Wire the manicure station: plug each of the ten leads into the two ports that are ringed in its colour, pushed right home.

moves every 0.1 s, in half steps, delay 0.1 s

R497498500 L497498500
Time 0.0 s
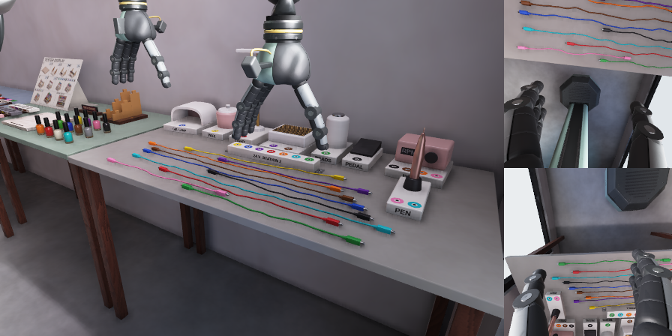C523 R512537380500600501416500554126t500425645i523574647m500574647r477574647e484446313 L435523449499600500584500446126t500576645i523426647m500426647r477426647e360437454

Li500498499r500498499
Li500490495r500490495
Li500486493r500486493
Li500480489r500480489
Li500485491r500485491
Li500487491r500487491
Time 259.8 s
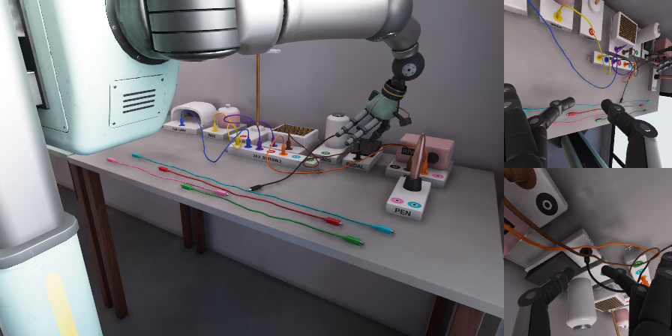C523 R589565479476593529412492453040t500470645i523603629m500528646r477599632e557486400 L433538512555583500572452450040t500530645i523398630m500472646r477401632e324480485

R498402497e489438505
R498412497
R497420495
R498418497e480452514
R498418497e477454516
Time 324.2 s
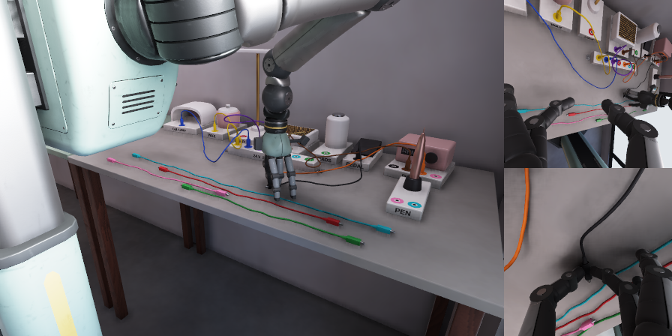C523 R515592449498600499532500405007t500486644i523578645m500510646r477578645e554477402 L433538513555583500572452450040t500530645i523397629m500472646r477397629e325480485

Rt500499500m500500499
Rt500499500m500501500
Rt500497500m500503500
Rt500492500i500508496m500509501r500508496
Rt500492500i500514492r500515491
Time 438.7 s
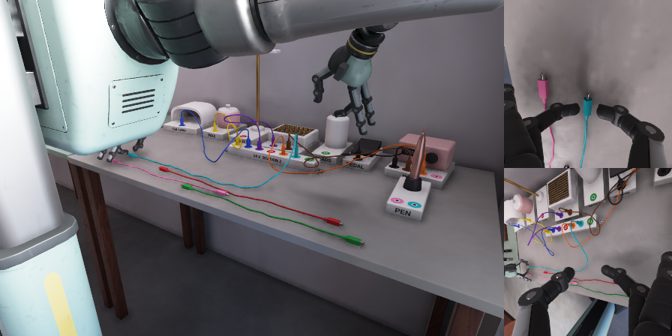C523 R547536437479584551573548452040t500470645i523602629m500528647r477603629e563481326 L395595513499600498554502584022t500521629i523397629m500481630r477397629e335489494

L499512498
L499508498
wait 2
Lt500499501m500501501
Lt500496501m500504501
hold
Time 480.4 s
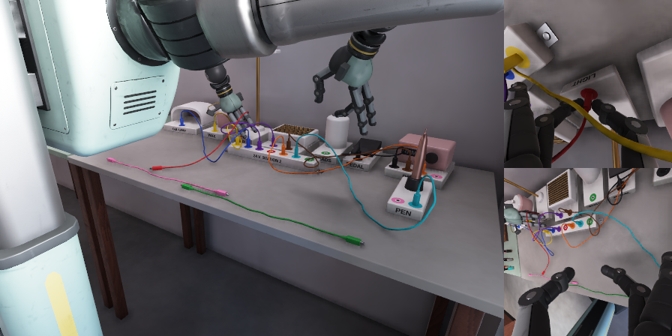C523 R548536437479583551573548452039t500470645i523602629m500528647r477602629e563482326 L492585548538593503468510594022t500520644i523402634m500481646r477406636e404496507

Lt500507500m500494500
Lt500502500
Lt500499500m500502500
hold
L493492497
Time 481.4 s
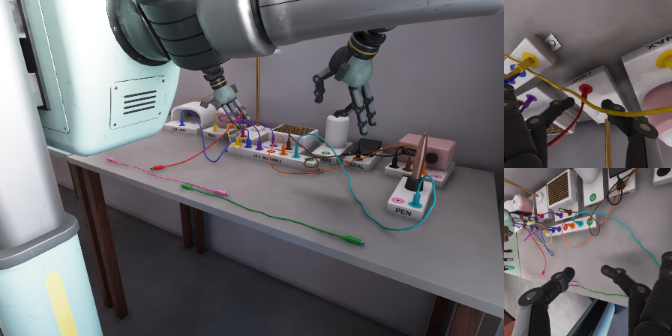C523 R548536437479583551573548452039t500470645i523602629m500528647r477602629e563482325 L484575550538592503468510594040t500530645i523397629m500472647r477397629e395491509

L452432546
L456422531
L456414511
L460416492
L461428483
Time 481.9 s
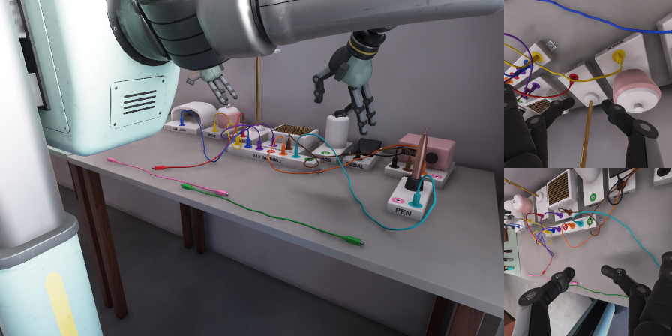C523 R548536437479583551573548452039t500470645i523602629m500528647r477602629e563482326 L473554556538592503468510594040t500530645i523397629m500472647r477397629e386480509

L463448479
L475470481e476482497
L489486491
hold
hold
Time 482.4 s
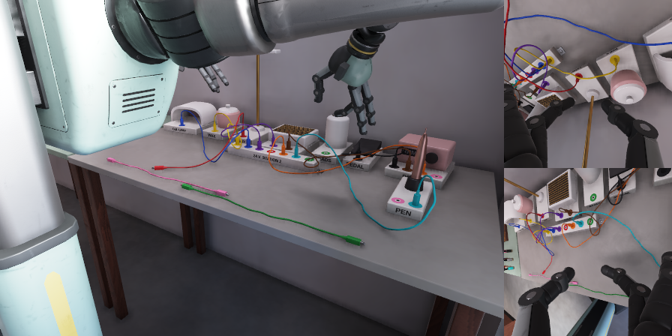C523 R547536437479583551573548452039t500470645i523602629m500528647r477602629e563481326 L467546553538592503468510594040t500530645i523397629m500472647r477397629e380476508

hold
hold
L489504484500502503500t500499500m500502500
L480510468502504506500t500496500m500505500
L468518451502506510500
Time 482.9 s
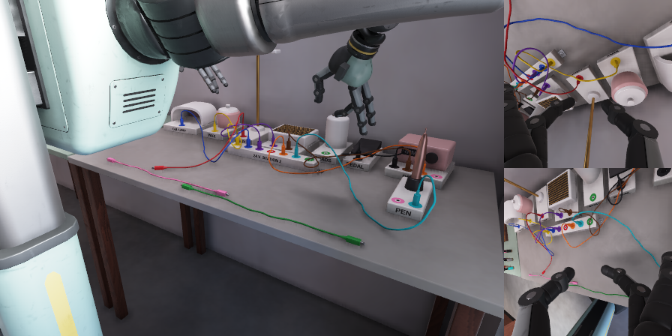C523 R548536437479583551573548452039t500470645i523602629m500528647r477602629e563481326 L466548550536593503469509595038t500529645i523397629m500474647r477397629e378476508

L458524437501508512500t500496500m500504500
L447532417500510514500i500501500m500505499r500501501
L442536406500510514500t500488497i500504504m500519494r500504504e453496492
L437538400500510514500t500498500i500499500m500501500r500500501e453488489
L437538400500510514500t500493499i500501501m500508498r500502501e459496490
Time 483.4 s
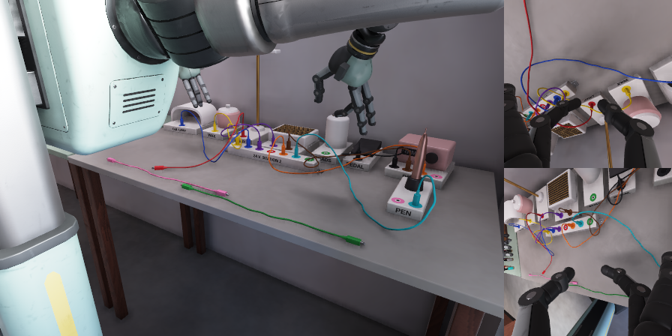C523 R547536437479583551573548452039t500470645i523602629m500528647r477602629e563481326 L452557528524597502476504597016t500520643i523399630m500487644r477399631e365476506

L437540400500510514500t500503502i500499499m500491503r500499499e465508492
L436540398499510516500t500503501r500497498e473498492
L437540400498510514500r500496496e480494492
L437542400498510514500i500499499e482504495
L438550402498510514500r500499499e493516500
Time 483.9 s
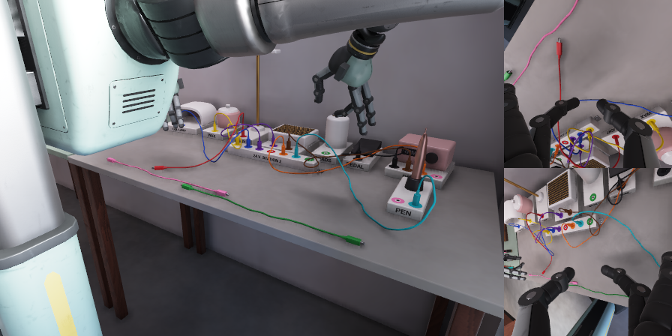C523 R548536437479583551573548452039t500470645i523602629m500528647r477602629e563481326 L435568500512599500485502599027t500523645i523398630m500479647r477398629e356477504

L443558408498510514500e503520505
L457562432499510513500
L473560458500508510500
L488554479497504507500
L496544491498502504500
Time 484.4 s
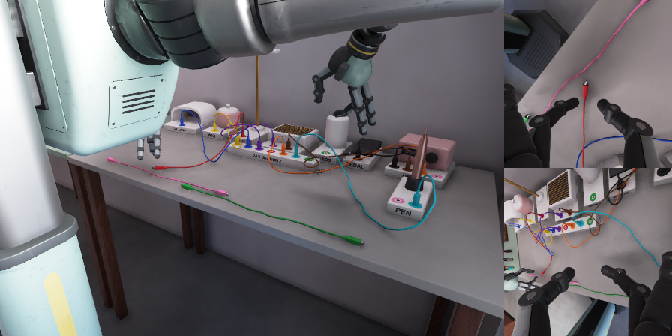C523 R548536437479583551573548452039t500470645i523602629m500528647r477602629e563481326 L425584484501600498492502600028t500523645i523397629m500478647r477398629e360484506

L499526498
L497514500
hold
hold
hold
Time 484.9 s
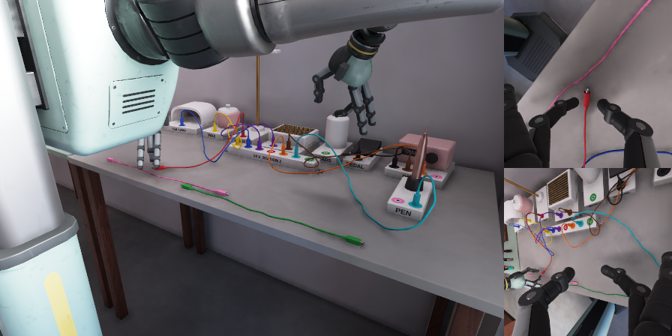C523 R548536437479583551573548452039t500470645i523602629m500528647r477602629e563481326 L425588484500600498493502600028t500523645i523397629m500478647r477398629e362486506

hold
hold
L500500497
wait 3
L499506498t500497500m500504500
L500512497t500495500m500505500
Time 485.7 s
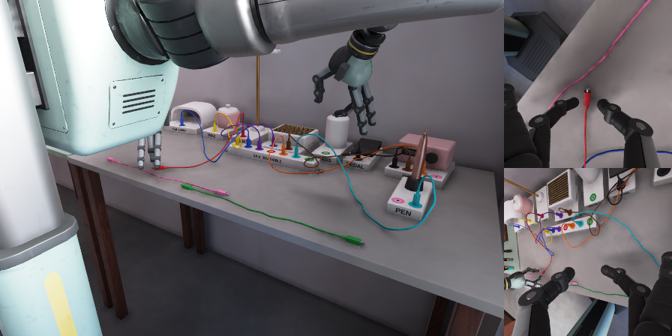C523 R548536437479583551573548452039t500470645i523602629m500528647r477602629e563481326 L425588484501600498493502600027t500523645i523397629m500479647r477398629e362486507

L501516494
L501516494t500496499i500501501m500506498
L499518496t500489496i500505504m500518493r500505504
L499518498t500499500i500499500m500502500r500499500
L497514500t500494498i500502502m500508497r500502502
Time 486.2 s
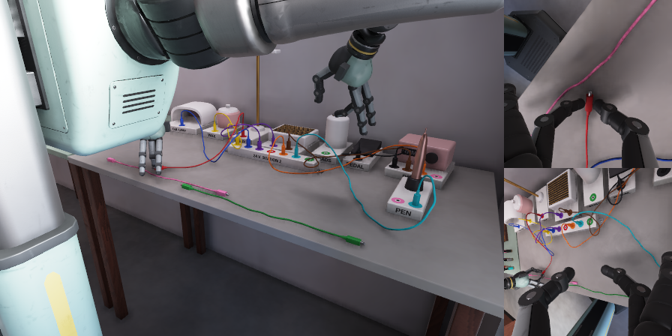C523 R548536437479583551573548452039t500470645i523602629m500528647r477602629e563481326 L425593483500600498493502600006t500515643i523400631m500492643r477400631e364489507

L497508500t500504502i500497498m500490504r500498498
Lt500504502m500491503
Lm500490503
Lt500505502m500495501
Lt500505502
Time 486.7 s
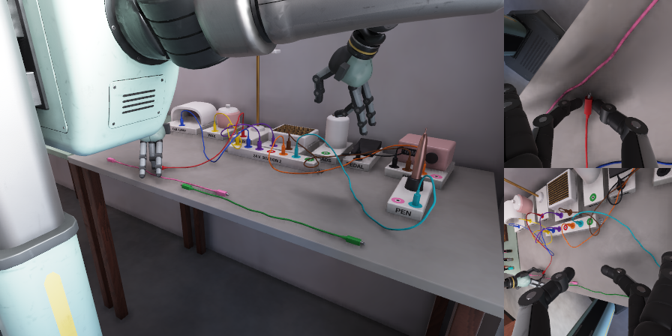C523 R548536437479583551573548452039t500470645i523602629m500528647r477602629e563481326 L425594483500600498493502600015t500516644i523398630m500483646r477398629e364490507

Lt500502502m500500501r500499500
Lt500498501m500504500
Lt500497501
Lt500496501m500505500
L499504498t500496500m500505500
Lt500501500m500501500
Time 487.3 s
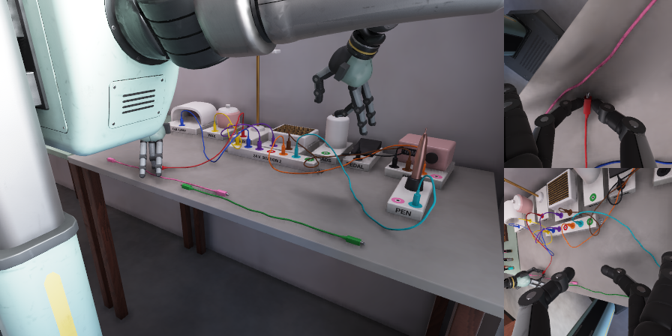C523 R548536437479583551573548452039t500470645i523602629m500528647r477602629e563481326 L425594483500600498493502600010t500514645i523398630m500486647r477397629e364489507

Lt500498499m500505498r500501501
Lt500494498i500503502m500510496r500504503
Lt500492497i500507505m500512495r500506505
Li500508507r500506505
Lt500492497i500506504m500511495r500506505
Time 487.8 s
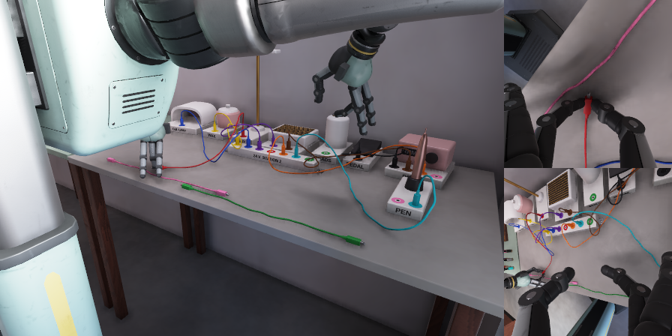C523 R548536437479583551573548452039t500470645i523602629m500528647r477602629e563481326 L425594484500600499493501600007t500513644i523405636m500488646r477402633e364490507

Li500503502r500506505
Li500503502r500507505
R496500501 L499502496i500506504r500506504
R483500507 L499492496
R465500517 L499478498499502498500i500503502r500504503
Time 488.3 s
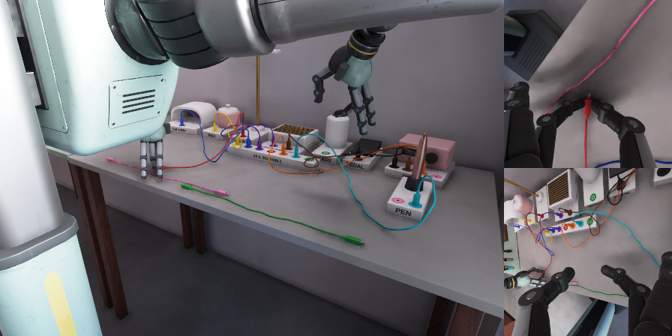C523 R547536437479583551573548452039t500470645i523602629m500528647r477602629e563481326 L425594484500600499493502600007t500513644i523411640m500489646r477410639e364490507

R447500530e508474536 L503458500494512492500t500492497r500504503e471476493
R430500539 L508446504490524482500e449472482
R411500550 L522436511488538472500r500499499e427482476
R396502558 L536432514485550462500e425494470
R392504561 L549436517488554455500e438502470
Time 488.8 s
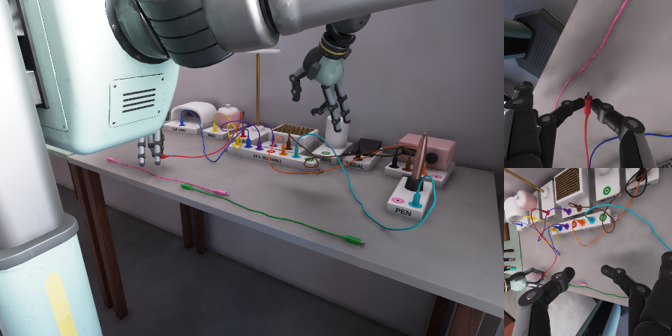C523 R529537448479584551573548452039t500470645i523602629m500528647r477602629e566472343 L430581484515598489515509598007t500513644i523414642m500488646r477415642e349485502

R392504561 L557440519491554452500e456502479
R394502562 L561444518494552450500e472506485
R396502561 L563448520498550448500e480510492
R396504561 L563452517503546444500e487510495
R398508560 L566452515506544442500
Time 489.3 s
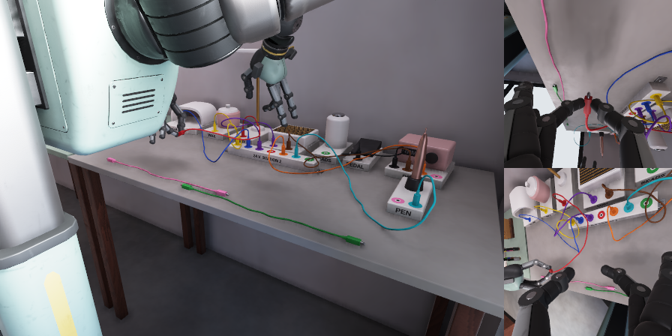C523 R500538466479584551573548452039t500470645i523602629m500528647r477602629e561461377 L447565490547583468562496579007t500513644i523414642m500488646r477416643e342486498

R412510552 L569456508509542440500
R429512542 L572462501512538440500
R453512531 L563472492512530448500
R469512519 L553484485509522457500
R482508510 L539496480507514468500
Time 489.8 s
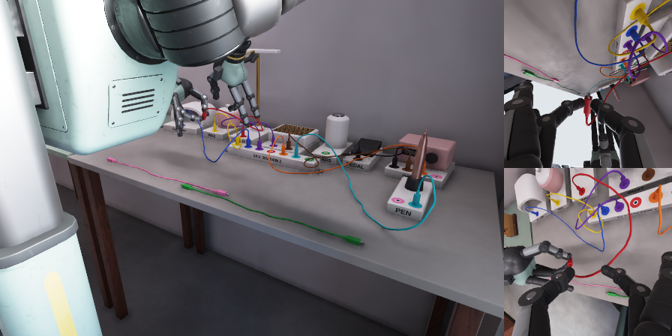C523 R481542478479584551573548452039t500470645i523602629m500528647r477602629e552460396 L464556491568558455572457554007t500513644i523414642m500488646r477416643e344490500

R489506505 L529500482507510478500
L517500486
L509500491500500497500
R500498497
hold
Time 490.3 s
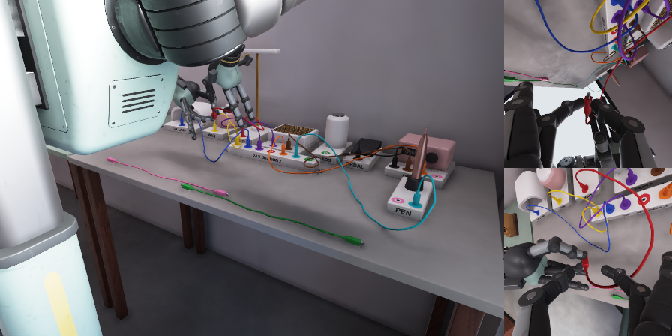C523 R478543480479583551573548452039t500470645i523602629m500528647r477602629e550461400 L471555488573548452568443547007t500513644i523414642m500488646r477416643e347493501

hold
hold
hold
R504498495 L501500494
hold
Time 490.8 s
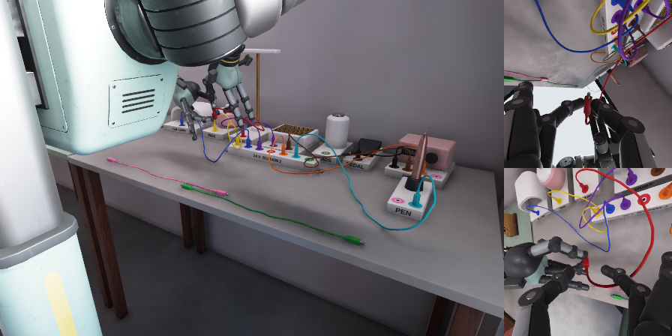C523 R478543480479583551573548452039t500470645i523602629m500528647r477602629e551461400 L471555488573548452568443547007t500513644i523414642m500488646r477416643e347493501

hold
hold
R496508501502494496500t500502500m500498500 L500498497
R492518506504490492500t500505500m500495500
R490522510504488492500m500495500
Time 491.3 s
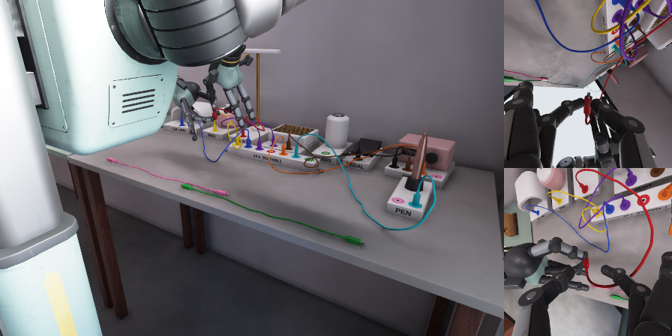C523 R478544480479583551575547453039t500471645i523602629m500527647r477602629e550461400 L471556487573548452568443547007t500513644i523414642m500488646r477416643e347493501

R490520510505488494500t500505500m500495500
R490520507t500505500m500495500
R491520504502498499500t500505500m500495500e493512517
R495516503t500505500m500495500e494506512
R498508501t500505500m500495500
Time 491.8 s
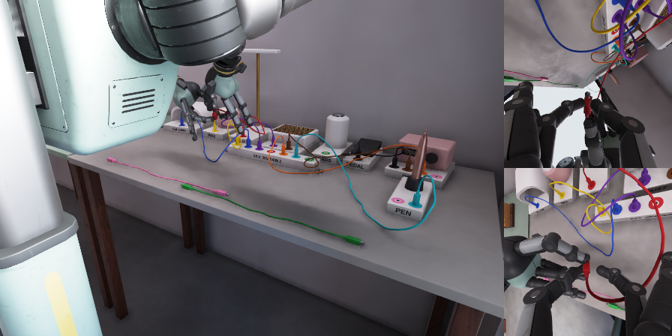C523 R475550483479583552580545461023t500478645i523602629m500519647r477602629e548464406 L471556487573548452568443547007t500513644i523414642m500488646r477416643e347493501

R499502498t500505500m500495500
Rt500505500m500494500
Rt500505500m500494500
Rt500505500m500494500
Rt500499500m500494500
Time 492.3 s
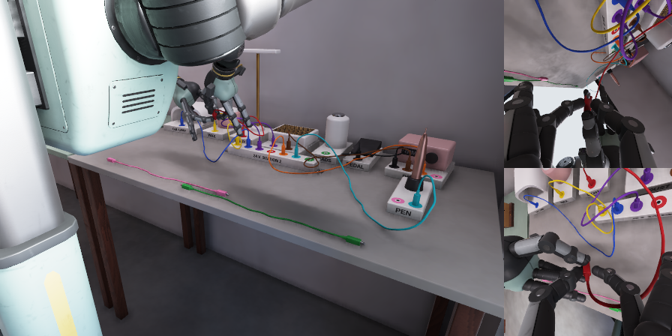C523 R475551484479583552580545461011t500484645i523602629m500512647r477602629e548464406 L471556487573548452568443547007t500513644i523414642m500488646r477416643e347493501

Rt500508497i500499501m500487494r500499501
Rt500525487i500495504m500464477r500497503
Rt500539475i500494505m500450455r500494505
Rt500541470i500494505m500448448r500494505
Rt500540471i500494505r500494505
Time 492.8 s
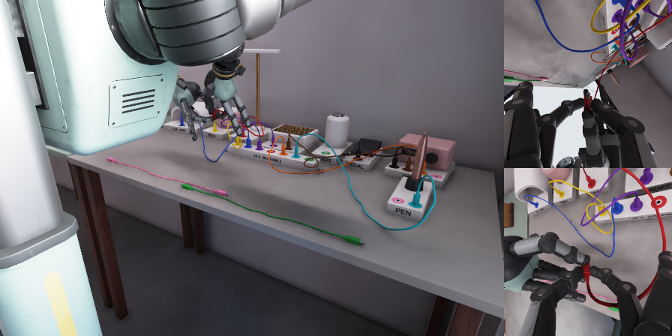C523 R475551484479583552580545461004t500487644i523598633m500509646r477599632e548464406 L471556487573548452568443547007t500513644i523414642m500488646r477416643e347493501

Ri500494505r500494505
Ri500493505r500493505
Ri500493504r500493504
Ri500494504r500493504
Ri500494503r500493504
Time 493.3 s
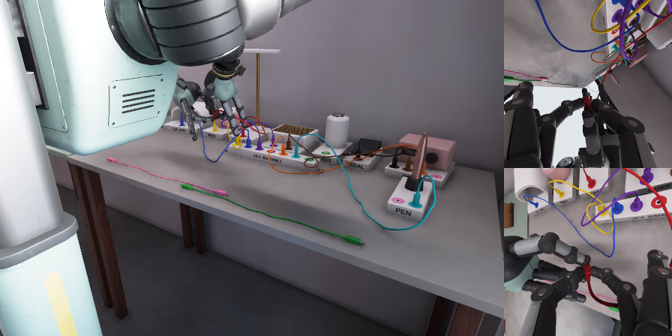C523 R475551484479583552580545461004t500487644i523588640m500509646r477589640e548464406 L471556487573548452568443547007t500513644i523414642m500488646r477416643e347493501

Ri500494503r500493504 Lt500494498m500508497r500497498
Ri500496502r500493504 Lt500498499m500502499r500499499
Ri500495502 Lt500501500m500499500r500499500
hold
Lt500501500r500498499
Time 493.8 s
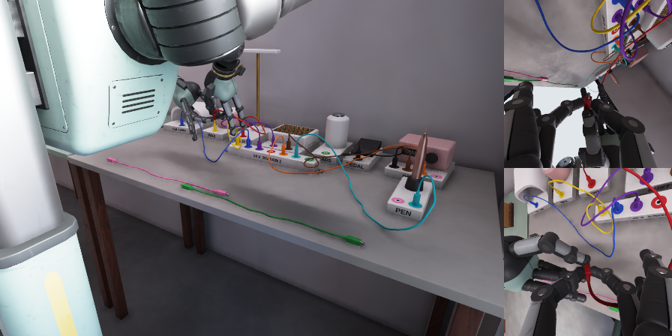C523 R475551484479583552580545461004t500487644i523581644m500509646r477580644e548464406 L471556488573548452568443547010t500514644i523414642m500487646r477417644e347493501

Rt500538472i500498501r500499500 Lt500501500m500499500
Lt500504500i500497498m500496500r500496498
Lt500509500i500492495m500492500r500491494
Rt500538473r500499500 Li500488492r500490493
Li500489491r500487490
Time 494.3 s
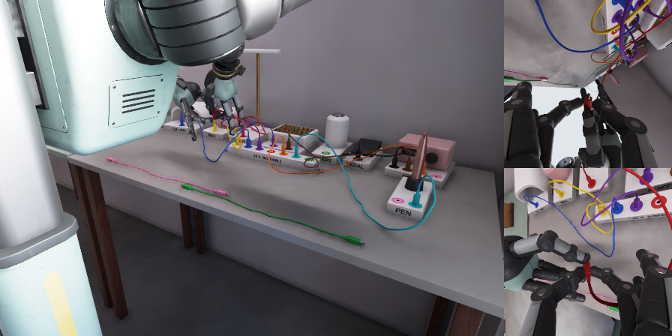C523 R475551484479583552580545461004t500488644i523578645m500509646r477579645e548464406 L471556488573548452568443547017t500517645i523411640m500483646r477413642e347493501

Li500491493
Li500493494m500499500r500493495
Li500494495r500495496
hold
R502498496 L499496498r500495496
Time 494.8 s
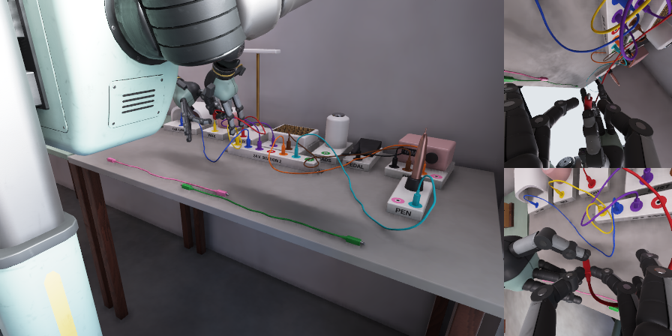C523 R475551484479583552580545461004t500488644i523578645m500509646r477577645e548464406 L471556488573548452568443547027t500523645i523398630m500478646r477402633e347493501

R508494490 L491492504
R515488482498502501500 L479484512
R525480480492514510500 L470470523r500498498
R537474484487532519500 L470458533
R551468493480550531500 L477450543r500498498
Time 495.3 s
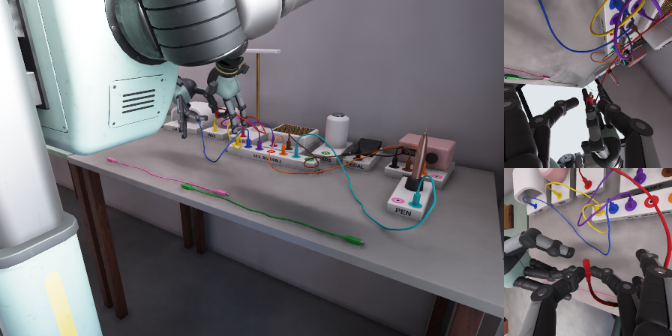C523 R478549481479583551577546456004t500488644i523578645m500509646r477577645e550464402 L467552491574547452568443547027t500523645i523398629m500478646r477399631e344492500

R561464506475562537500 L484444540500500503500r500497497
R563464517472570540500 L475450503500498510500e485472489
R562468522472570537500 L460468457502494520500
R562474525471570535500 L453494423505490531500
R564482528471572532500e497504507 L459522404503486539500
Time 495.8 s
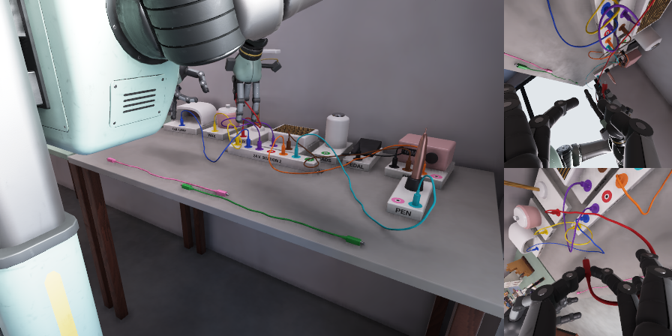C523 R494541484478587544523549416004t500488644i523578645m500509646r477578645e555464394 L459541494571553453571448548028t500523645i523398629m500478646r477399631e337486496

R563496531472570530500e496506512 L483536399504484544500
R566504535473572531500e493514522 L509542398505484543500
R566514535472574530500 L532542399507482541500
R562518532472572527500 L548540401507480541500
R547518526478558520500 L552538407508480539500
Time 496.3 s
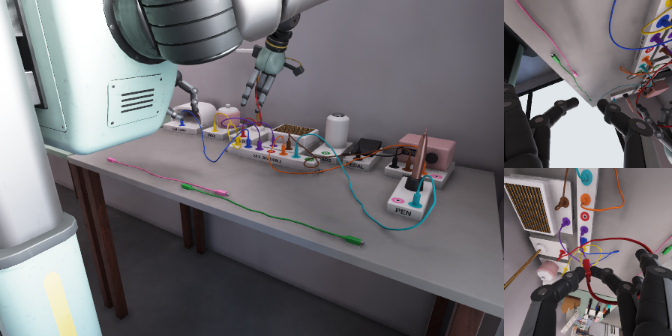C523 R511540493477591535451520415004t500488644i523578645m500509646r477578645e555467398 L457550468551579466577475558028t500523645i523398629m500478646r477399631e346481500

R534516518483544514500 L554538416510480535500
R525510512488534511500 L553544422510480535500
R517508507491524509500 L553550426511480534500
R512506506495514503500 L556564434512478535500
R508502504498506501500 L556580444514476534500
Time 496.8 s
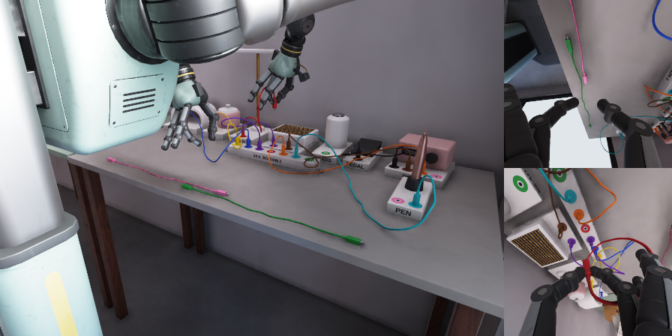C523 R521545498476593529419497442004t500488644i523578645m500509646r477578645e552472404 L472565446524596483569496572028t500523645i523398629m500478646r477399631e410472504

R504500499 L543582457515478531500
L527574472513482525500
L514558485513486518500e577524453
R496498501 L504544495508490511500
L499528498505494507500
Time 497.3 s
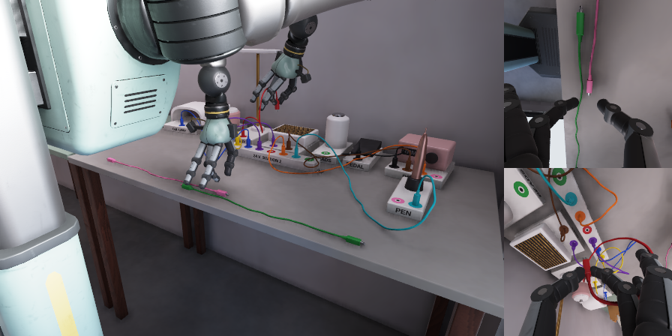C523 R522545498476593529418497443004t500488644i523578645m500509646r477578645e552472404 L481584438501600497556502583028t500523645i523398629m500478646r477399631e439480490

L496516498
L499508498
hold
L497498500
hold
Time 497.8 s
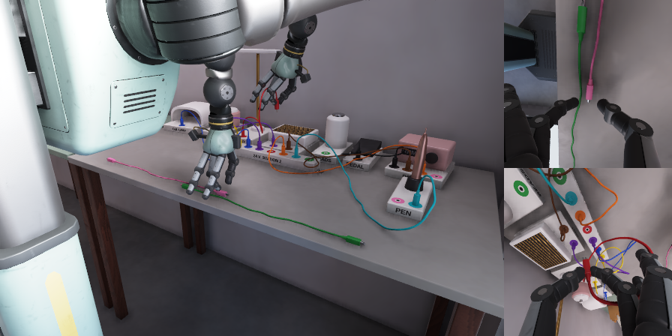C523 R522545499476593529418497443004t500488644i523578645m500509646r477578645e552472404 L481588438499600498554502584028t500523645i523398629m500478646r477399631e440482489

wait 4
R494498499 L496498501
R493498500
hold
hold
hold
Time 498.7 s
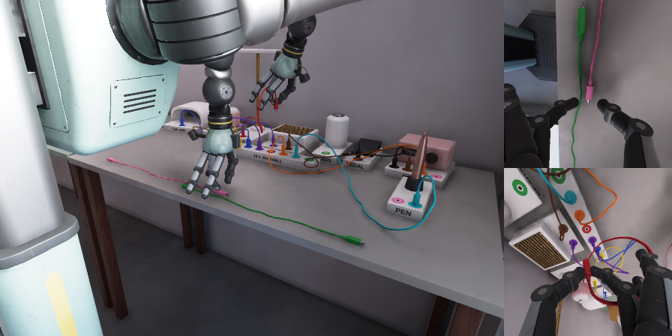C523 R521545499476593529418497443004t500488644i523578645m500509646r477578645e552472404 L480588438499600498554502584028t500523645i523398629m500478646r477399631e440482489

R497510500498500501500
R496526501498498504500
R494544502496496508500
R495558503496496508500
R492572503496496508500
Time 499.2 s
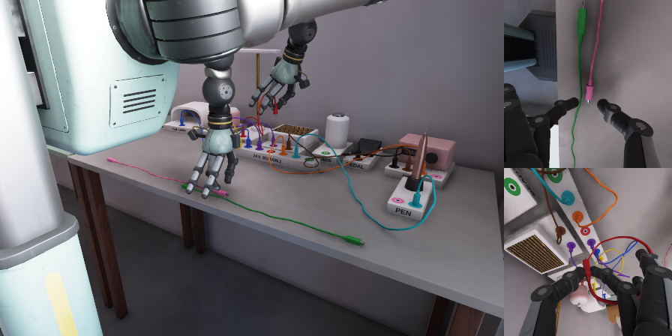C523 R521551499473592527419494442004t500488644i523578645m500509646r477578645e552475406 L480588438499600498554502584028t500523645i523398629m500478646r477399631e440482489

R491580504497498507500
R491576504498498504500
R491562504e488528518
R491544501
R493530500500500500500
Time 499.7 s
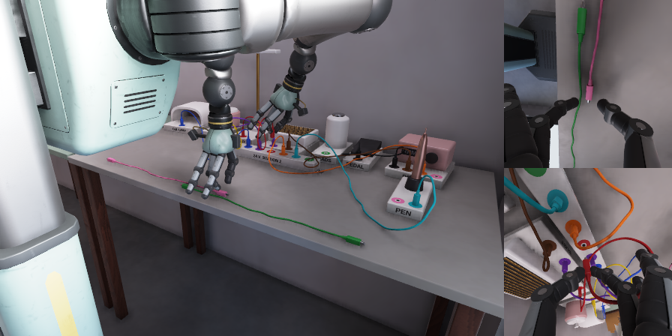C523 R519572501468592523421488440004t500488644i523578645m500509646r477578645e550487411 L480588438499600498555502584028t500523645i523398629m500478646r477399631e440482489

R496518501
R497510500
hold
hold
hold
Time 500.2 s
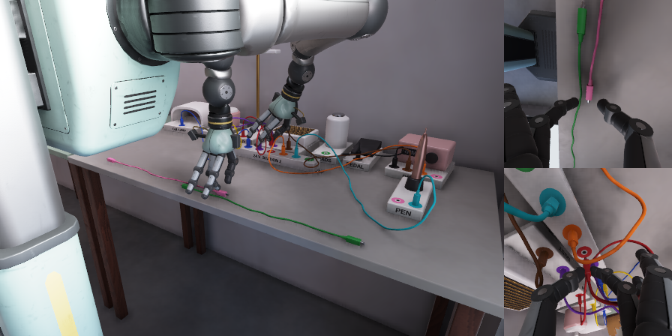C523 R519576501468592524421488440004t500488644i523578645m500509646r477578645e549489411 L480588438499600498554502584028t500523645i523398629m500478646r477399631e440482489

R497498500
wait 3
R498506497 L497506495t500497500m500503500r500498498
R499512496 L494514492t500496500m500505500
R500512497 L496516498500502500500t500496500
R500508500 L502516506t500499500m500502499
R497510500 L503516508t500496499i500501501m500507498r500499499
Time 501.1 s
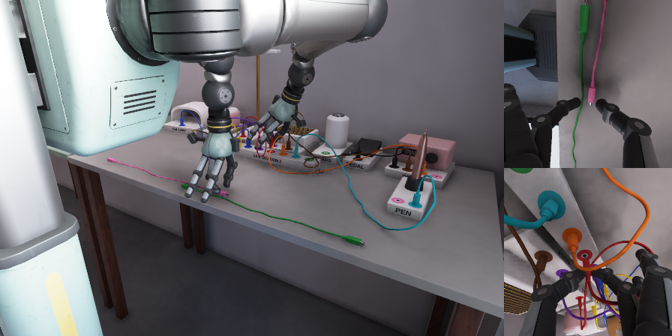C523 R519578501468592524421488440004t500488644i523578645m500509646r477578645e549490411 L480590438499600498555502584021t500520645i523398629m500482647r477400632e440484489

R498512497 L502514506t500498500i500500499m500501500r500497497
R498512497 L504508509i500501500m500503499r500498498
R499516496 L506504513t500500501i500499499m500498501r500497497
R499522496 L504504509r500496496
R499528496 L501506504i500497498r500496496
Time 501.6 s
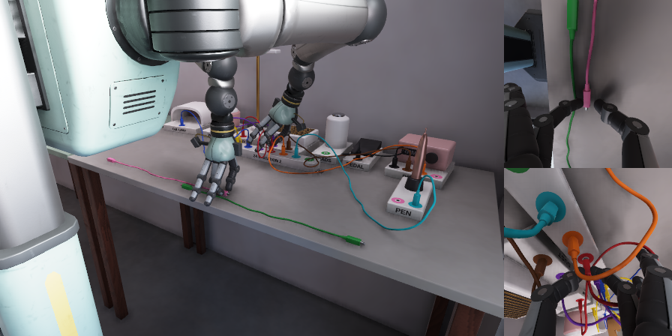C523 R519580501468592524421488440004t500488643i523578645m500509646r477578645e549491411 L482593440499600498555502583015t500518645i523401633m500486645r477401633e440486489

R499528496 L500506500i500496496
R499522496 Li500498498
hold
hold
R498510497 Lt500497500m500503500
